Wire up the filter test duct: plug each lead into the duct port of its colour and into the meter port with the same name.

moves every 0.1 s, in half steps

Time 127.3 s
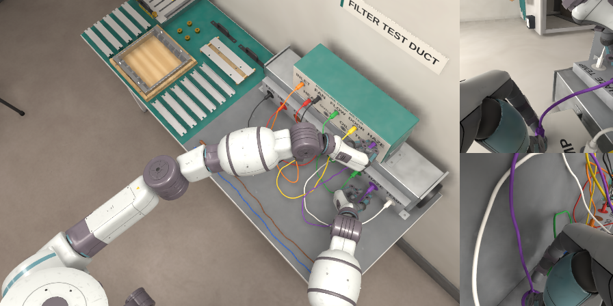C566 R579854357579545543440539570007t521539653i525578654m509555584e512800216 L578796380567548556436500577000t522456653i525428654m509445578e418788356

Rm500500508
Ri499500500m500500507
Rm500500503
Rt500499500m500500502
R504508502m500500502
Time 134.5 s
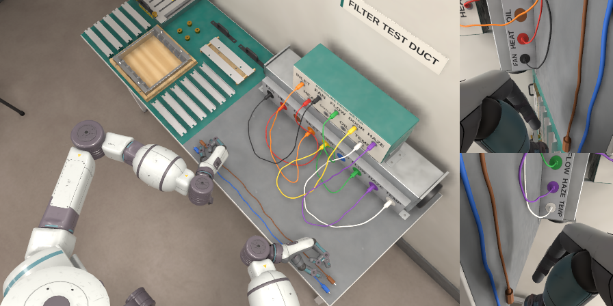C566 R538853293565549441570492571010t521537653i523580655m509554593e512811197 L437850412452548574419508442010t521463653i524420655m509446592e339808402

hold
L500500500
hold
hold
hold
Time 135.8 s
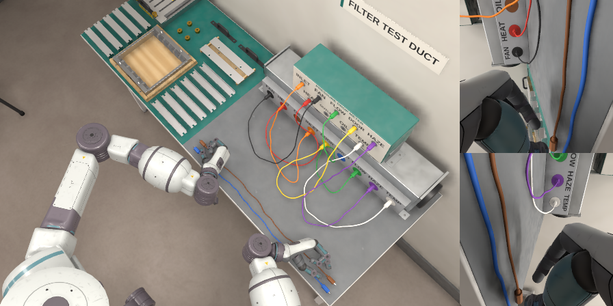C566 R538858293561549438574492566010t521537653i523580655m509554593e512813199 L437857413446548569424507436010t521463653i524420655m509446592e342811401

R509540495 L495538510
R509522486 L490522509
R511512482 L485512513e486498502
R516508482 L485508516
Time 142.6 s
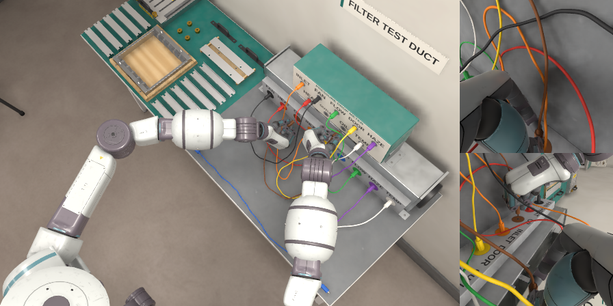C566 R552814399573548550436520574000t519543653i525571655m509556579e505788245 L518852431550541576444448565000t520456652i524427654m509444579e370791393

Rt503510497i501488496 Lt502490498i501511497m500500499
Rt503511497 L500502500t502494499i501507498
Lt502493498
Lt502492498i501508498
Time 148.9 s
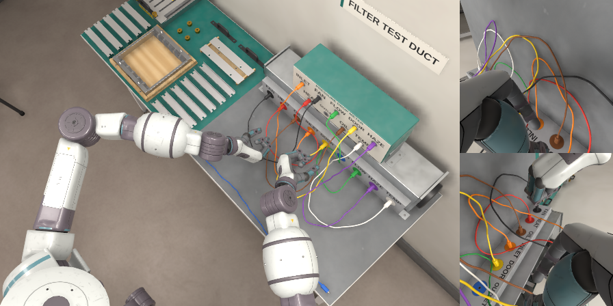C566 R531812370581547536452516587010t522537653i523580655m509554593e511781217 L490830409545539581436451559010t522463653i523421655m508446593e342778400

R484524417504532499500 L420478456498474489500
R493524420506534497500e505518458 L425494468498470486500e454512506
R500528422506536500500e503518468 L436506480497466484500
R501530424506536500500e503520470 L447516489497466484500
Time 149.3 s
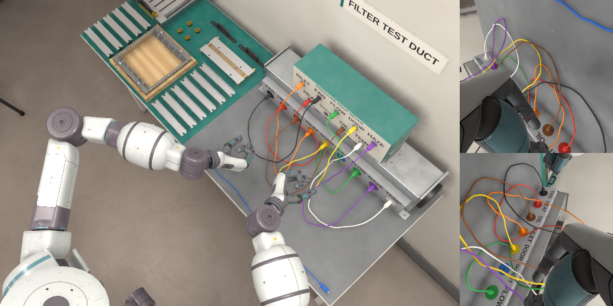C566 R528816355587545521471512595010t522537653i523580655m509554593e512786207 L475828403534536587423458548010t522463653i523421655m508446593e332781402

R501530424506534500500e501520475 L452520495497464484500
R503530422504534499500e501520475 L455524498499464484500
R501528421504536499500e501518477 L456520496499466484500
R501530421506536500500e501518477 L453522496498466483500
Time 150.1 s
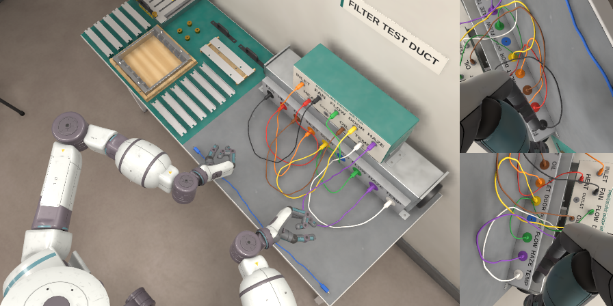C566 R529828318587545480522501598010t522537653i523580655m509554593e512794196 L453836401496537593402482503010t522463653i523421655m508446593e330792403

R503530422504536499500e499514487 L456520499498466486500
R503530422504536499500e499516487 L455520500499464484500
R504534424506536500500e499520484 L455524500499464484500
R508538428506536500500e499520487 L457522501498466486500
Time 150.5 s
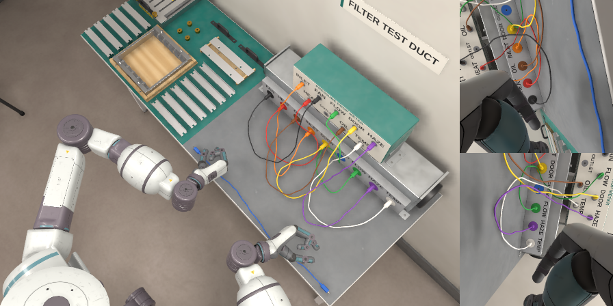C566 R529834301580546462545496589010t522537653i523580655m509554593e512797191 L442841401478540589403494478010t522463653i523421655m508446593e332797403

R511546434503534500500 L460524504498466486500
R510552442503534500500 L461528508498466486500e510522499
R512558457503530500500 L467532511498470486500e507520499
R514558471503524500500 L475530514498474489500
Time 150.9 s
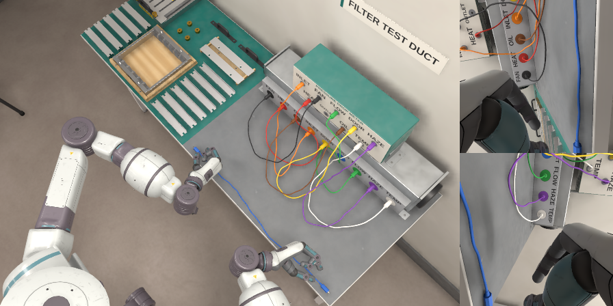C566 R530844289570548447563492577010t522537653i523580655m509554593e512803190 L434847402463545581410504457010t522463653i523421655m508446593e333802403

R514552482500518500500 L482530516499480493500
R510540491500512500500 L488524514500484494500
R504524496500506500500 L494514508
hold
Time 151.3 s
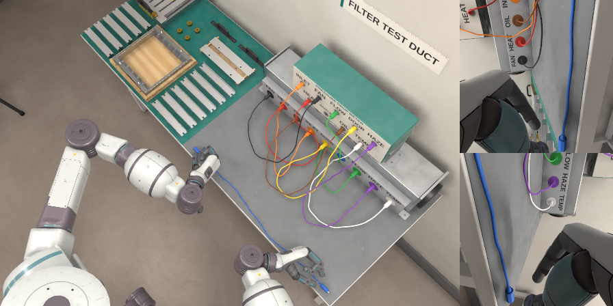C566 R532853286565549441570492571010t522537653i523580655m509554593e512808191 L430852405456548576416508447010t522463653i523421655m508446593e334806403

L500500500500500500500
hold
hold
hold
R503522503500508500500 L501520501500492500500
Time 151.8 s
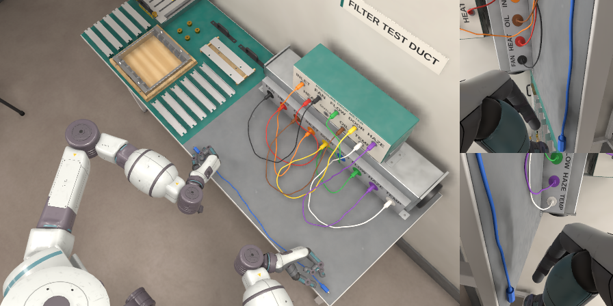C566 R532853286565549441570492571010t522537653i523580655m509554593e512808191 L430852405456548576416508447010t522463653i523421655m508446593e334806403

R506542503501516499500e501518531 L501538504500484500500
R507548502 L500546508500488500500
R509538498499504499500 L497538511
R509524486 L489524512e492504500
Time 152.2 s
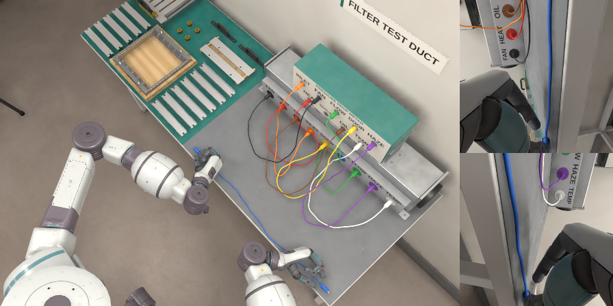C566 R534861286560548437575491565010t522537653i523580655m509554593e512812195 L430860406450548572420508440010t522463653i523421655m508446593e337811402

R511512482 L485512513500500500500
R515506481 L485506516
R515506484 L486506518
R514504485 L489506518
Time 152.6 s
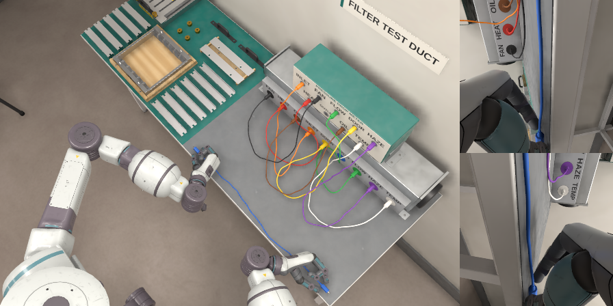C566 R536863282560548437575491565010t521537653i523580655m509554593e511812191 L427862409450548572420508440009t521463653i523421655m508446593e333810402

R512506486 L489504515
L492504510
R503504497
hold
Lt503500500
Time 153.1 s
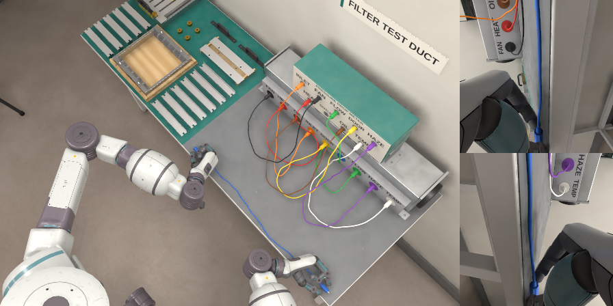C566 R538863280560548437575491565009t520537653i523580655m509554593e511812189 L426862411450548572420508440009t520463653i523421655m508446593e331810402

Rt502501500i500499500 Lt503499500
Rt502504500i501495500 Lt502496500i500504500
hold
Rt502505500i501495500 Lt502496500
Rt501505500i500495500 Lt502496500i501504500
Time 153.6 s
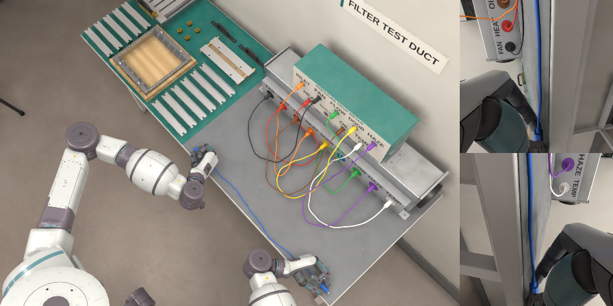C566 R538863280560548437575491565005t520540653i524576655m509554593e511812189 L426862412450548572420508440005t520461653i524424655m508446593e331810402

Rt501505500i500495500 Lt502496500
Rt501502500 Lt502495500i501505500
Rt502507498i501492497m500500499 Lt501495500i500505500
Rt503515495i503484494m500500496 Lt502497499i501504499
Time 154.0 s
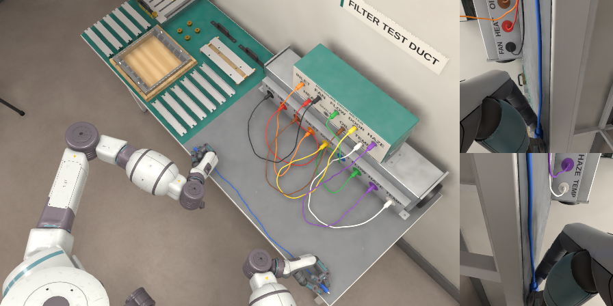C566 R538863280561548437575491565001t520542653i524573656m509554593e511812189 L426862412451548573420508440001t520458654i524426656m508446593e331810402

Rt504521492i504479491 Lt502489497i502512496m500500497
Rt503520493m500500496 Lt503482493i503519492m500501496
Ri504478492m500500496 Lt503480493i503521492m500500496
Rm500500496 Lt503479493i504521492m501500496
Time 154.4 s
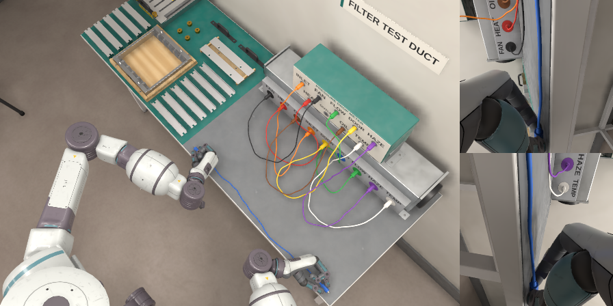C566 R538863280561548437575491565000t520544653i524573655m509554587e511812189 L426862412451548573420508440000t520456653i524427655m508446589e331810402

Ri503479492m500500496 Lm501500496
Lm500500496
Rm500500496 Lm500500496
L501504499
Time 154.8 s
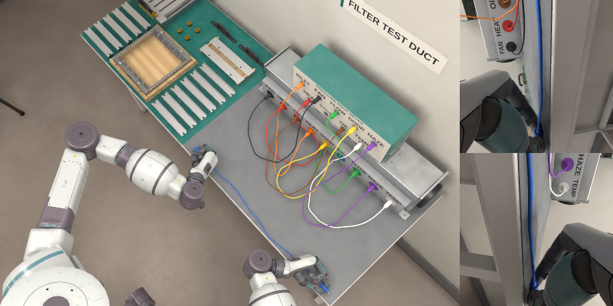C566 R538863280561548437575491565000t520544653i524572655m509554583e511812189 L426862412451548573420508440000t519455653i525427655m509446584e331810402

R499500501i504479492m500500497 L501502499t505481493m500500496
R495490507499498501500m500501498 L506490492499502501500
R489474515499496501500 L512476486499504501500
R480456526496492501500t503514496i502484495m500501498e505476517 L522458480500508503500t505483495i502518494m500499498e517476501
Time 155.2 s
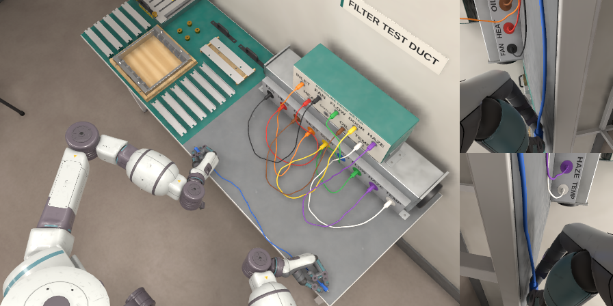C566 R537861282561548437574492566000t520544653i525572655m509555579e511811190 L427860410451548573419507441000t519455652i525428655m509446580e332810402

R475448536493486501500t502508498i501490497e504470523 L530446476501512504500t505490497i501512496e523468501
R473448551490478501500e506468527 L545440473500520506500t505492498i500509497m500498498e524466500
R474456564487470501500i501490497e504472531 L561442472500528508500e524466500
R475466571486466502500e504474531 L572450475501534510500t504489497i501510497e526466498
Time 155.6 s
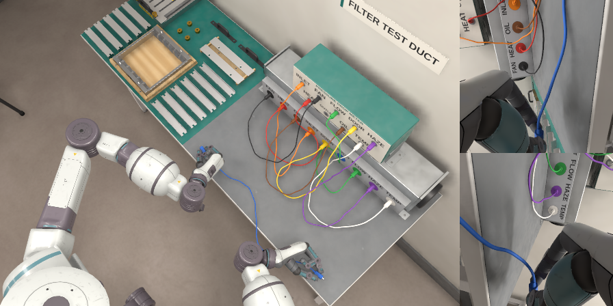C566 R532851292570544444564497577001t521543653i525572655m509556578e512805195 L436848405460545579412504453001t521457653i524427655m509444578e337803402

R477476570486466502500t502512497i501488496e503478527 L575458478502536511500t503487496i502512496e523468498
R481482568483464502500t502514496i502486495e502480526 L573464483501538510500t502485495i503514495e514472498
R481484568483464502500t503516495i503484494e502480523 L573464483501538510500t502483494i503517494e510472499
R482486567486464502500t503518494i503482493e502480520 L572466484499538511500t502481494i503518494e509474498
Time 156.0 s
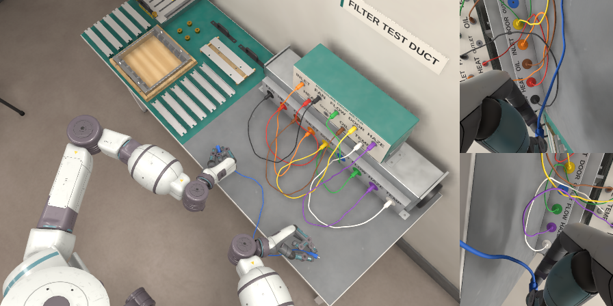C566 R528846307582539458542508590000t521543653i524572655m509556578e513801202 L453839401478542588403497477001t522457653i525428655m509444578e341796402

R482486567486464502500t503520493i503481493e500480518 L573466485499538511500t502479493i503520493e511474498
R484486566484464503500t503521492i503480492e499480517 L573466485501538510500i503520492e511474498
R484484566486464502500t503521493e499478517 L573466485501538510500e513474496
R482484567486464502500e499478517 L574466487501538510500e513474496
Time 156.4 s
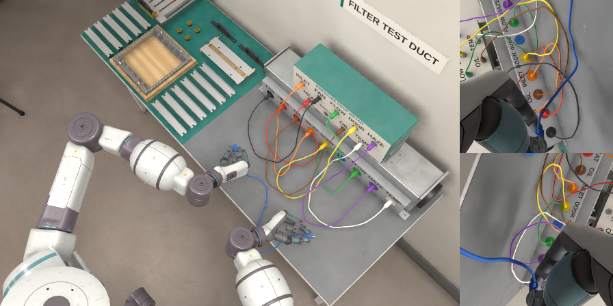C566 R525843322590536476518519596000t521543653i524572655m509556578e513796206 L469832398499540592401488503000t521457653i524428655m509444578e345791401

R484486566486464502500e499478517 L573468488501538510500e512474495
R485484567484464503500e499476514 L573466488501538510500
R485486567484464503500e497476521 L573466488499538511500
R485484567486464502500e498474518 L573466488499538511500
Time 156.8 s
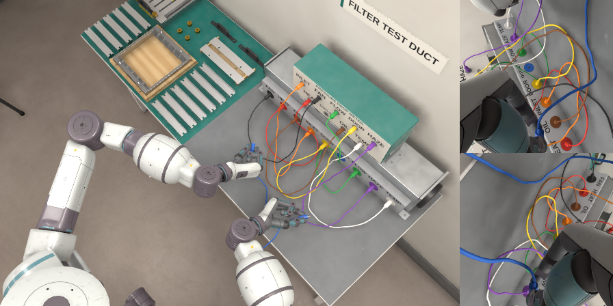C566 R521840337593535495493531595000t520543653i524572655m509556578e512791211 L485825395519539590406480529000t521457653i524428655m509444578e349785400

R487484566486464502500 L574466490499538511500
R485482567484462503500 L577466490501538510500
R487484566484462503500 L578466494501538510500
R491486567486464502500 L585468507498536510500
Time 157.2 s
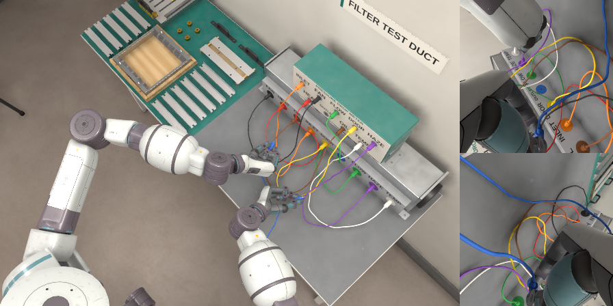C566 R518836352592537515469541586000t520543653i524572655m509556578e512786216 L502818392539541583419472552000t521457653i524428655m509444578e355778397

R498490569486464502500 L592472522498534510500
R513500571483464502500e491472538 L597480536500530508500e559476473
R532512574484466503500e489474542 L595486549500524506500e567484469
R554526569489474502500 L590490558501518504500
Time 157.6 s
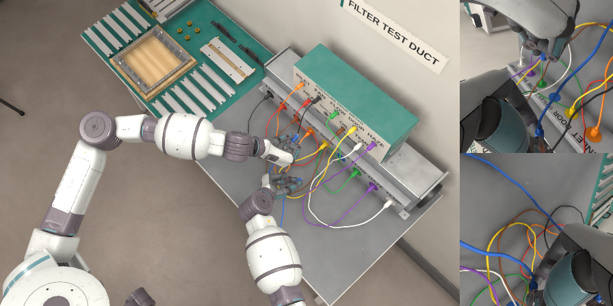C566 R520836367585541533449550570000t520543653i524572655m509556578e510781225 L522813398553544573434467567000t521457653i524428655m509444578e367773392

R575538562494484503500 L582496564500512503500
R583550557496492501500 L569502559500508503500
R586550557e490530552 L557502551500506500500
R582546555500498500500e487526557 L542502538500504500500
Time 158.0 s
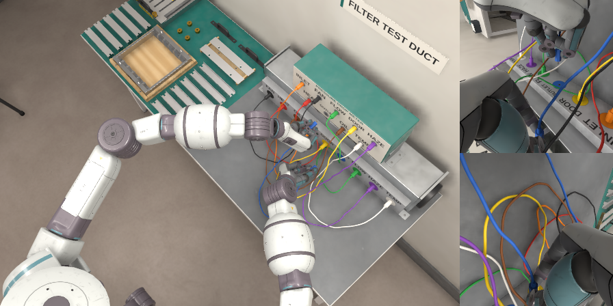C566 R536845381582543538444552564000t521543653i524572655m509556578e508785235 L537812409557545569440466572000t521457653i524428655m509444578e381778387

R578544551 L528502528500502500500
R572536538 L516498515t502482494i503517494
R562536524 L505502506t501488497i502511497
R551522505501500499500 Lt501491497i501509497
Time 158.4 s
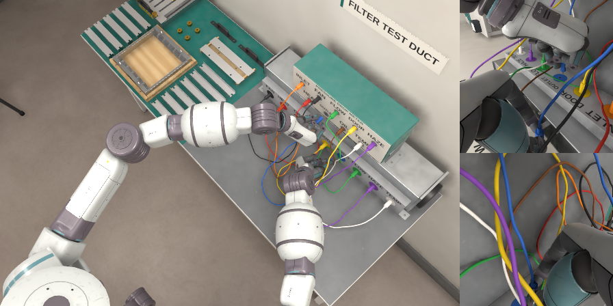C566 R551852389582543538443552564000t520543653i524572655m509556578e505791245 L541812413557545568440466573001t521457653i525428655m509444578e386781384

R533514489
R518502487t503518494i503482493 Lt501490497
Rt502512496i502488496
R500502500t502510497i502491497
